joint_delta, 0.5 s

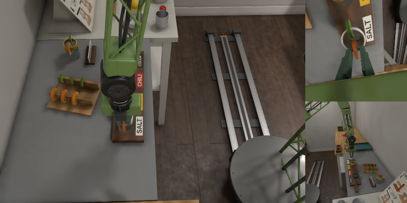R joints -10 52 119 -2 10 96, 742 121 80, 0 0 -100, -99 -11 0, 20. Torso joints 816. Base. Camera 618 567 881, 4 -56 -83, -100 -9 1

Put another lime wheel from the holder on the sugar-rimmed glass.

R516474485505540493500 B500500500
